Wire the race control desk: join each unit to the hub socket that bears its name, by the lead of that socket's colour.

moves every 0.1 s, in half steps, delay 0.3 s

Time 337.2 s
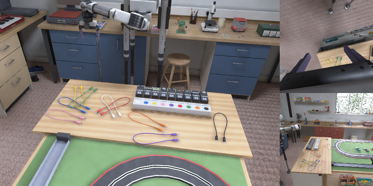C536 R416658625500600500599501484110e497611586

hold
R500494500
R500480500e500482500
R500462500e500464500
R500450500e500450500
R500450500e500450500
R500456500e500454500
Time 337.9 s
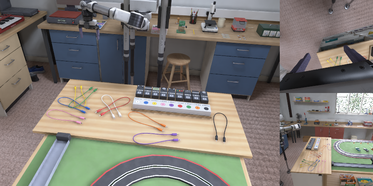C536 R416653625500600500599500484110e497607586

R500470500e501466498
hold
hold
hold
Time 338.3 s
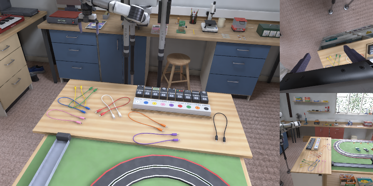C536 R416645625500600500599501484110e497598586

hold
hold
hold
B504497500
B511490500
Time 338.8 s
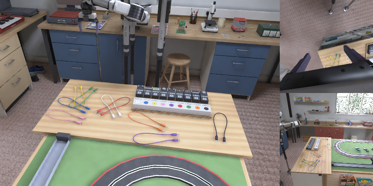C536 R416644625500600500599501484110e497598586

B521482500
B531474500
B539467500
B545462500
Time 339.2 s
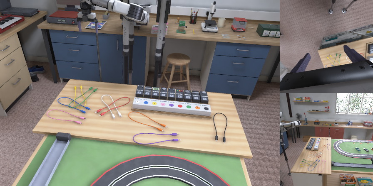C536 R412644622499600500599501484110e494598583

B548459500
B550459500
B548460500
B545462500
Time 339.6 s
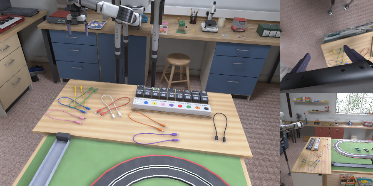C536 R395644607499600500599501484110e477598568

B539466500
B532473500
B523481499
B514489499
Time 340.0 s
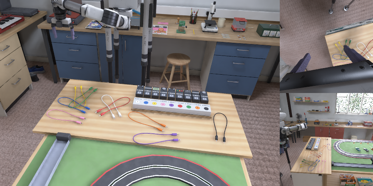C536 R377645591500600500599500484110e458598553

hold
hold
hold
hold
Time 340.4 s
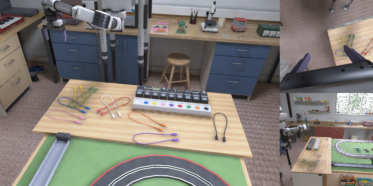C536 R370645585500600500599500484110e451598547

hold
R504500486503490499460
R511500471504474500460
R515510453509446501460
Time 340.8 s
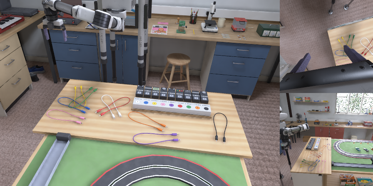C536 R370645586500600500599500484110e452598547

R516520440513424501500
R519528432517410503500
R520532430516406505460
R523536429514406508460
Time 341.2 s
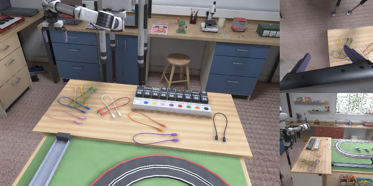C536 R373646578498600506599501517099e459599546

R522538427511408509460
R523538425509408512465
R524540423508406514500
R525540422507406516500
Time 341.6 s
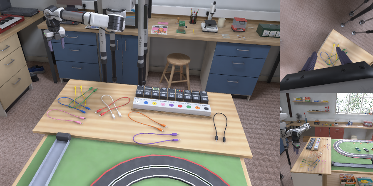C536 R377653563487598512568500573049e474602545

R525542422504408517500
R525544422499408516500
R527544423498406515500e547500515
R530544422495406516500e534510509
